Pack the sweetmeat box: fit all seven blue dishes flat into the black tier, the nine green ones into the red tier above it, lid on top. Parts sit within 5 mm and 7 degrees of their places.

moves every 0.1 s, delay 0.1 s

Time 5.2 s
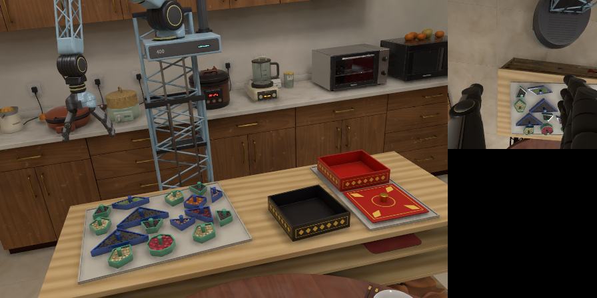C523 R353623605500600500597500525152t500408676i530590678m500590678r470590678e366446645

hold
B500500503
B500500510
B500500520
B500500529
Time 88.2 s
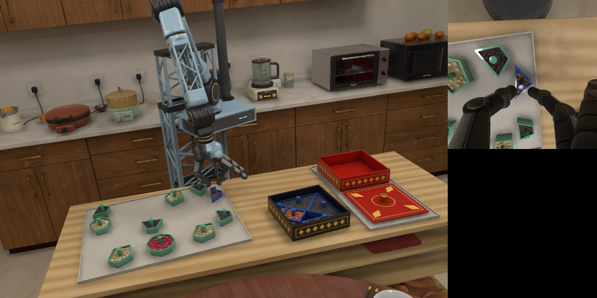C523 R475676583506600501599494509020t500477676i530623658m500521678r470625657e445511641

R501516499
R501514500
R500507500
hold
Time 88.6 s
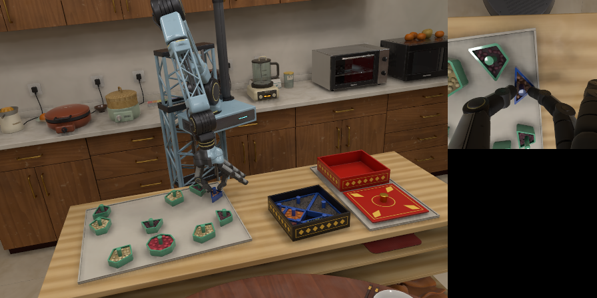C523 R475683582505600501599495510020t500477676i530623658m500521678r470625657e446514636

hold
Rt500501500m500499500
Rt500505500m500496500
hold
Rt500505500m500496500
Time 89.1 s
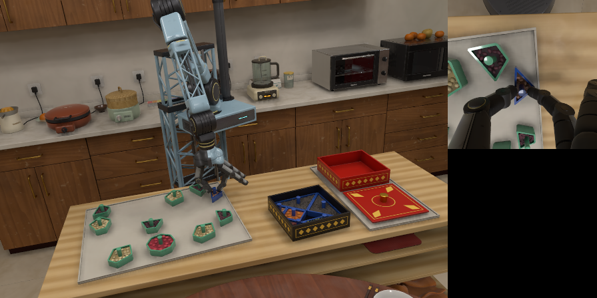C523 R475683582505600501599495510017t500479676i530623658m500519678r470625657e446514636

Rt500505500m500496500
Rt500500501m500496500
Rt500501499i500501499m500497499
Rt500505498i500499501m500493497r500497502
Rt500508496i500494505m500488495r500493506
Rt500509497i500491507r500490508
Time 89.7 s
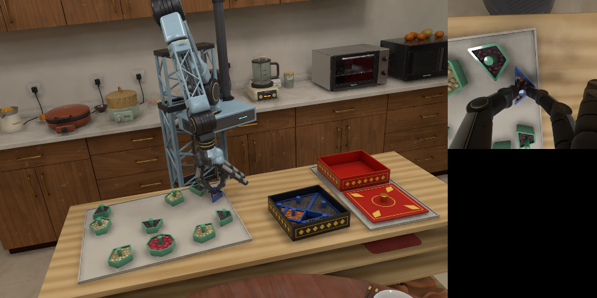C523 R475682582505600501599495510011t500482676i530623659m500516678r470624658e446514636

Rt500509497i500491507m500488495r500492506
Ri500492506r500494504
Ri500492505r500498502
Ri500492505
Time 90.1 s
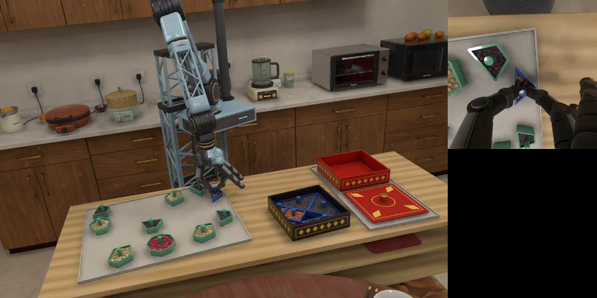C523 R475683582505600501599495510009t500483676i530613666m500515678r470608670e446514635

Ri500493504r500502499
R500498500i500492504
R500488500i500493504r500499501
R501477499i500493503
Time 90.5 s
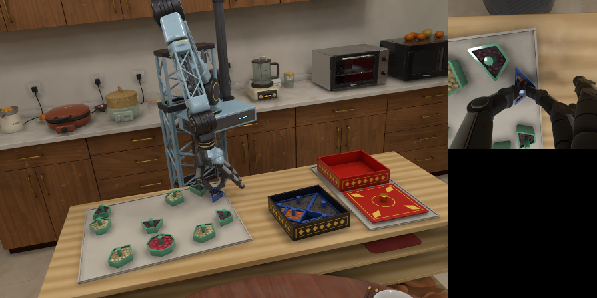C523 R475682582505600501599495510009t500483676i530604672m500515678r470609670e446514636

R509468494499495500500i500494503
R518467488500489500500
R526473483500485500500
R530483479501482500500
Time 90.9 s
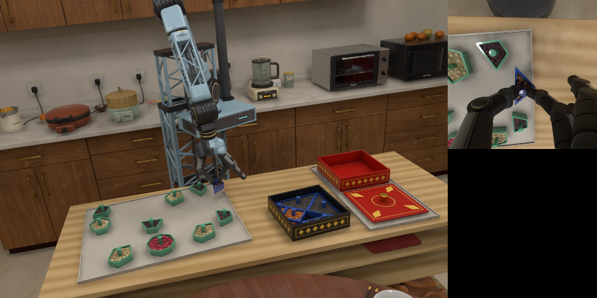C523 R479670580505600500598495517009t500483676i530596676m500515678r470607671e447509643

R532490477501481500500
R533494477500481500500
R533496478499481499500
R533497478500480499500
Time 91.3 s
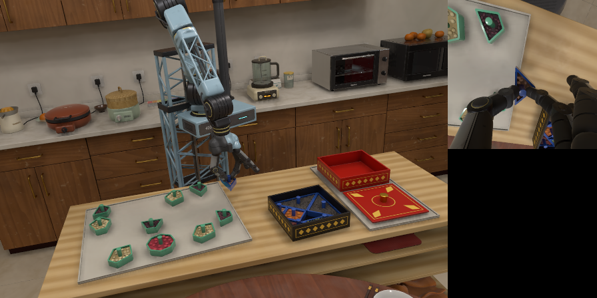C523 R492665571504600503590495544009t500483676i530595676m500515678r470607671e449512638

R532498478500481500500
R533499478500481500500
R533499479499481500500e504519476
R532500478499481500500e505519476
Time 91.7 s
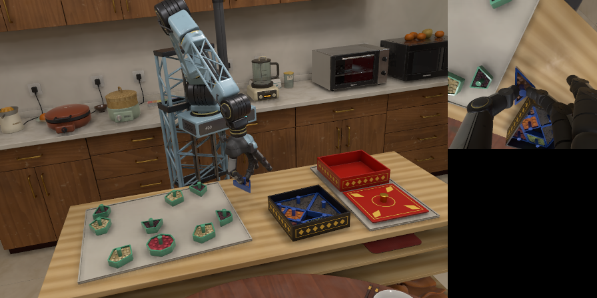C523 R507664562504600504573494568009t500483676i530595676m500515678r470607671e451519628

R532500478500481500500e508520477
R533500478500481499500e511520477
R533500478499481499500e512520478
R532500478499481500500e513521478
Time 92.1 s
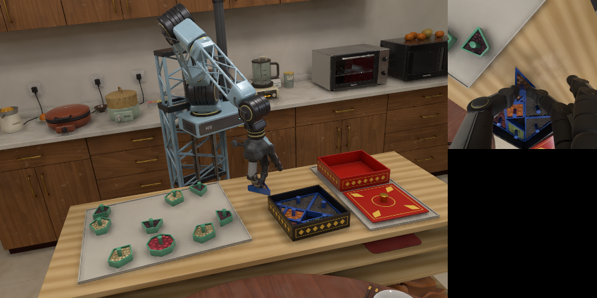C523 R521664553502600506550494586009t500483676i530595676m500515678r470607671e455528618

R533500479499481500500
R533500478499481500500
R532500479500481500500
R532500478500481500500
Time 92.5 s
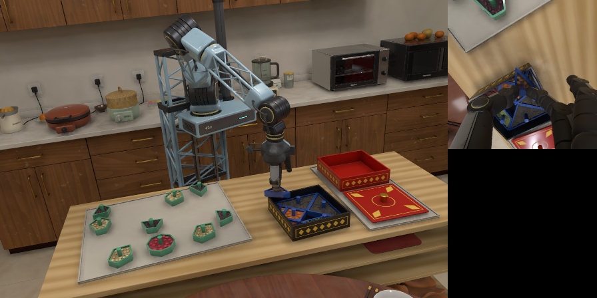C523 R536664544501600506523494597009t500483676i530595676m500515678r470607671e462538608

R532500478499481500500
R533500479499481500500
R532501480499482499500
R528503481499483499500
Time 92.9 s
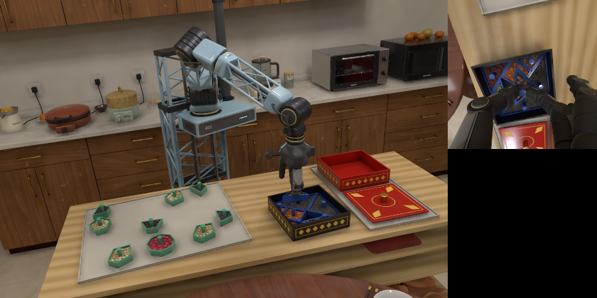C523 R550664535499600506494494600009t500483676i530595676m500515678r470607671e471549600

R522505485499487500500
R516507489499491500500
R508505495
R502501499499499500500
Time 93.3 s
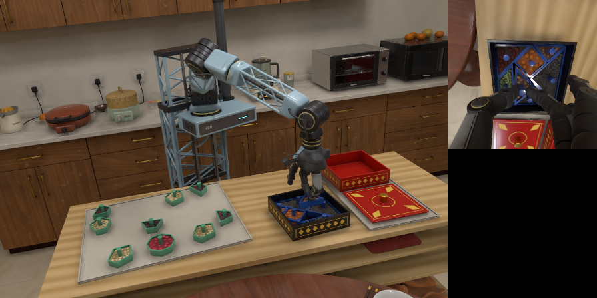C523 R561667528498600506473494596009t500483676i530595676m500515678r470607671e480559596

R500499500
hold
R499501500
R500506500
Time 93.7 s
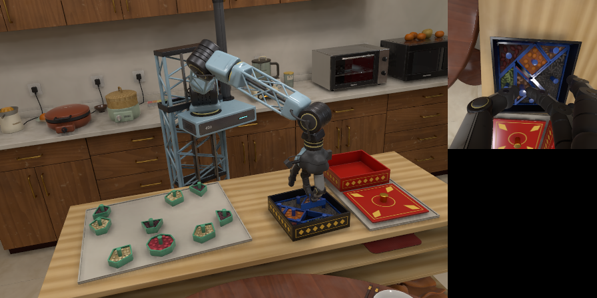C523 R561667528498600505473494596009t500483676i530595676m500515678r470607671e480559596

R501512500500499500500
R501518500
R500519501
R500517501
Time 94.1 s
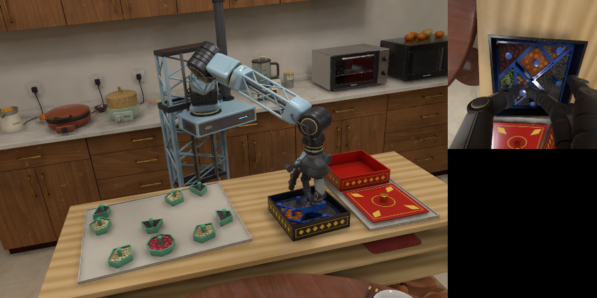C523 R561672528498600505472494596009t500483676i530595676m500515678r470607671e481561595

R500515500e499509496
R500513500e499508496
R500513500e500507497
R500511500e501506498
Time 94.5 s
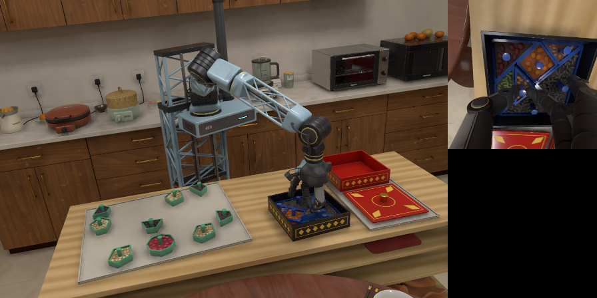C523 R561679528498600505472494596009t500483676i530595676m500515678r470607671e481565593

R500511500e500506498
R500506500
hold
hold
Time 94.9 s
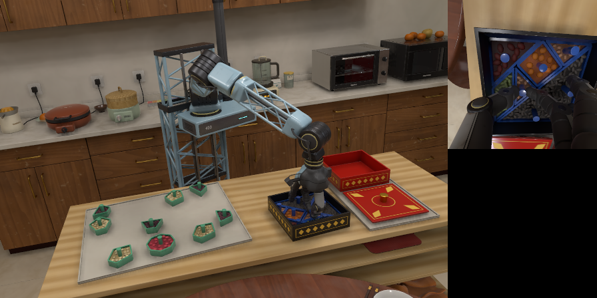C523 R561683528498600505472494596009t500483676i530595676m500515678r470607671e481567592

Rt500506498i500499500m500491497
R500499500t500502499i500499500m500497499
R500498501t500499500i500501500m500501500
R500495500i500501500
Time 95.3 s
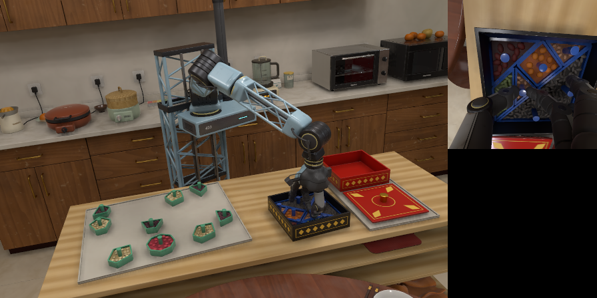C523 R561683528498600505472494596010t500483676i530594676m500516678r470607671e481567592

R500485500t500499500
R500477501500501500500t500499500m500500499
R504476509502506501500t500496500i500503498m500503500r500502499
R508481517505511502500i500516491r500509494
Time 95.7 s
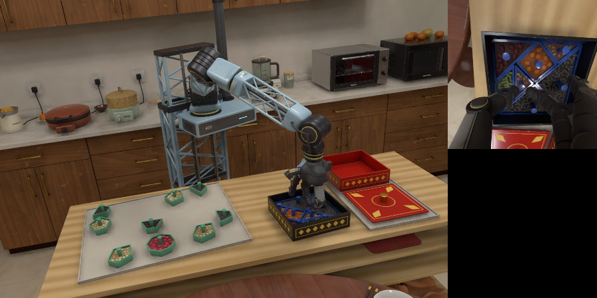C523 R561676529498600505474494596012t500481676i530596676m500517677r470607671e481564593

R512488522507515502500t500496500i500522487r500508494
R513492524508517502500t500498500i500519488r500513490
R512495524509518502500t500496500i500513490m500504500r500511491
R513497525509517501500t500493500i500508493m500507500
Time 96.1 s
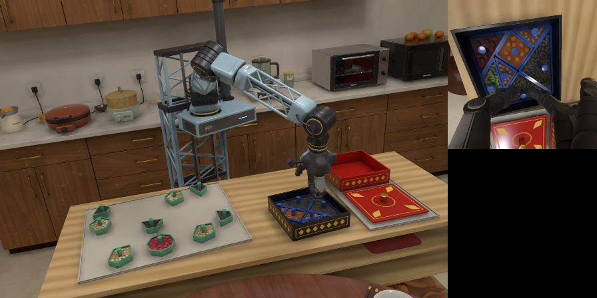C523 R566671539497599516497484599019t500477676i530617664m500520678r470616664e484560596

R513497525509517500500i500506495
R512497525509517500500i500504497r500505496
R512498525509517499500
R512498525508517498500r500504496
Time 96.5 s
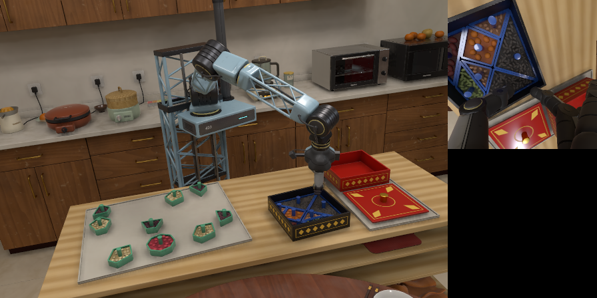C523 R571670550502596528523472593032t500471676i530625657m500526678r470622660e486559596

R512498525508517498500
R512498525508517497500i500501499
R512499525508517496500e484497500
R511498525508518496500
